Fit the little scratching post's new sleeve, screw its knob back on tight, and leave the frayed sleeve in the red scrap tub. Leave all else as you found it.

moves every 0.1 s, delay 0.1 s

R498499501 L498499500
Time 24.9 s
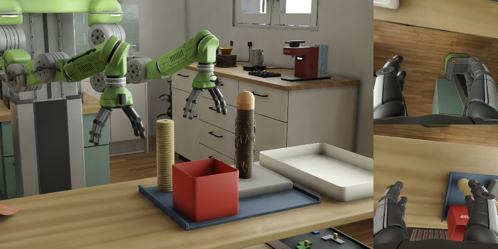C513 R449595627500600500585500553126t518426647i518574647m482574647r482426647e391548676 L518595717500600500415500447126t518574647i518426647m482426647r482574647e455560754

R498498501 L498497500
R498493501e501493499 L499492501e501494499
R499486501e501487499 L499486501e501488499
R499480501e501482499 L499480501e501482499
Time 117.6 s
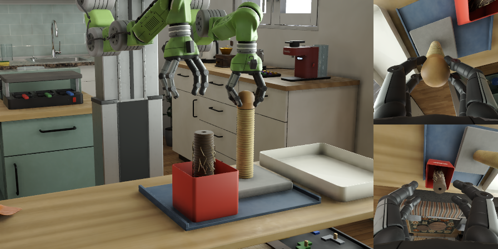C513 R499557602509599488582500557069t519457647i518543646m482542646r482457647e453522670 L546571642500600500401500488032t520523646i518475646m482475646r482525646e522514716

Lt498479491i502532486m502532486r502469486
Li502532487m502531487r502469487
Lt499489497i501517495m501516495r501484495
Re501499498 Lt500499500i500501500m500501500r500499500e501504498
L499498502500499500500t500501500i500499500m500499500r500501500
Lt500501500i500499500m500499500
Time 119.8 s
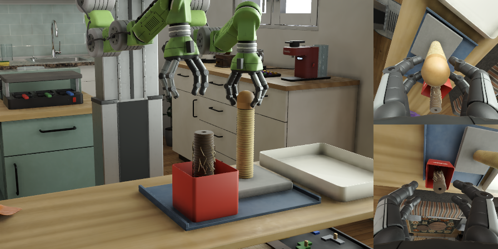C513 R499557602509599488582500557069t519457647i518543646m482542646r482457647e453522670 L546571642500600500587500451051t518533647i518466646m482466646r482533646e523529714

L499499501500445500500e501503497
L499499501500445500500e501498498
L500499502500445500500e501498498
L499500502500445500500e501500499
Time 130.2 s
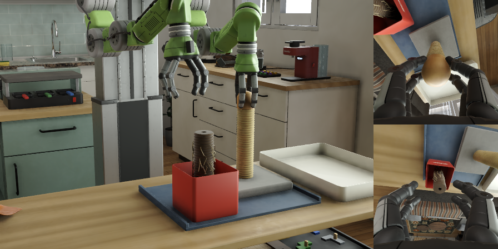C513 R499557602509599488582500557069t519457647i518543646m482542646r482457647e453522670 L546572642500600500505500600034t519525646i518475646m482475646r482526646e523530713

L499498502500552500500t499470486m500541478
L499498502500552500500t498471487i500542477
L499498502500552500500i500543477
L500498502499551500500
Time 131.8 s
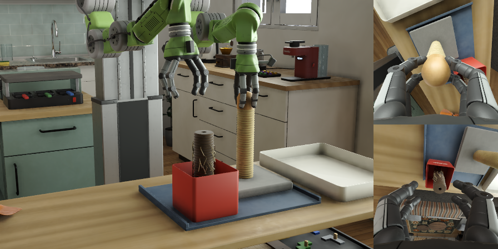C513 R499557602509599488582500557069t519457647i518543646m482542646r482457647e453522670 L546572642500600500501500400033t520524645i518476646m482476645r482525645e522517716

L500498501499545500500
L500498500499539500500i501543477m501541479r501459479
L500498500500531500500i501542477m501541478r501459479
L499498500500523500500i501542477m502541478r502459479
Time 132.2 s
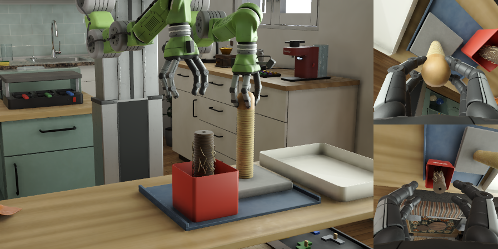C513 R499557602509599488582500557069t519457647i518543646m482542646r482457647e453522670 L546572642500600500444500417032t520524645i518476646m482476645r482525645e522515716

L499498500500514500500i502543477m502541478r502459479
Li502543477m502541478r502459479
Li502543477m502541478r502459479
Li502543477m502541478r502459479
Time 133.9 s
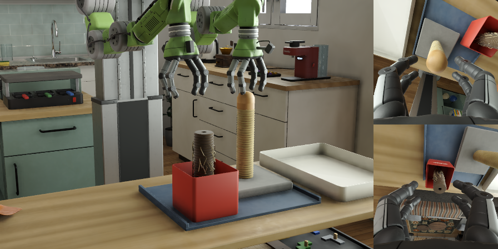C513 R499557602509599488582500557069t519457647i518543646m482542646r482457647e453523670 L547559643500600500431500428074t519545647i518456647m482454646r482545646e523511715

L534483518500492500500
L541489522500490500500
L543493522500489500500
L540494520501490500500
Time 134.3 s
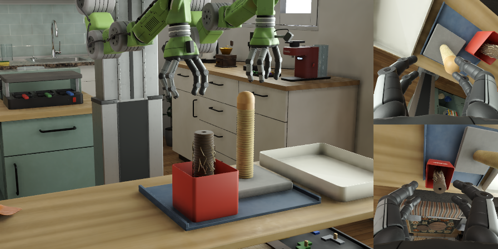C513 R499557602509599488582499557069t519457647i518543646m482542646r482457647e453523670 L562553650500600499441499419074t518545646i518455647m482454646r482546647e529508718

L530495516501493500500
L518496511500495499500
L507497505
L501498502
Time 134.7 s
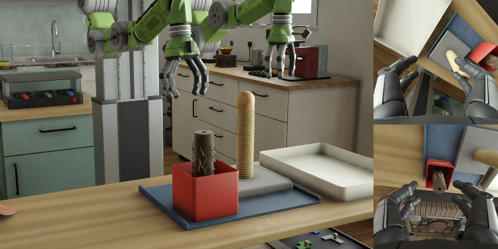C513 R500557602509599488582500557069t519457647i518543646m482542646r482457647e453523670 L574551656500600500449500414074t518545646i518455647m482454646r482546647e535507720

hold
hold
hold
hold
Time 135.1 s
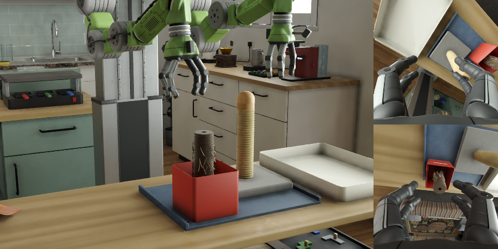C513 R499557602509599488582500557069t519457647i518543646m482542646r482457647e453523670 L574551656500600500449500414074t518545646i518455647m482454646r482546647e535507720

hold
hold
hold
hold
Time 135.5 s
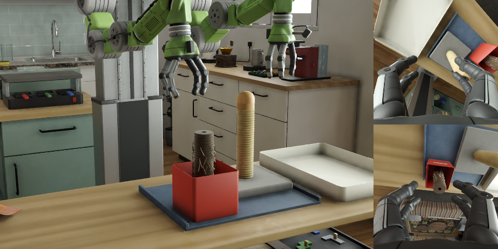C513 R500557602509599488582500557069t519457647i518543646m482542646r482457647e453523670 L574551656501600500449500414074t518545646i518455647m482454646r482546647e535507720

hold
hold
hold
hold
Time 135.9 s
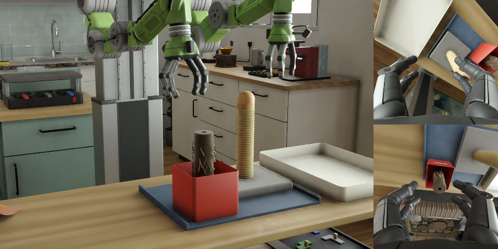C513 R499557602509599488582500557069t519457647i518543646m482542646r482457647e453523670 L574551656501600500449500414074t518545646i518455647m482454646r482546647e535507720

done
